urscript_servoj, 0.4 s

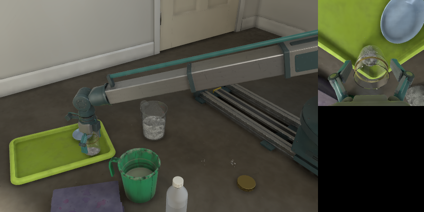R joints -3 74 282 286 0 -74 13, 1035 51 41, 0 0 -100, -18 -98 0, 96. Torso joints 70. Base. Camera 618 929 869, 12 -82 -56, -99 -15 1
servoj([-0.0519, 1.2833, 0.282, 0.286, -0.0012, -1.2848, 0.2343])
rq_move(1)
set_torso([0.070])
set_base([0.000, 0.000, 0.0000])

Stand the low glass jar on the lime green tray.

servoj([-0.0518, 1.3241, 0.276, 0.280, -0.0012, -1.3254, 0.2342])
set_base([0.000, 0.000, -0.0002])
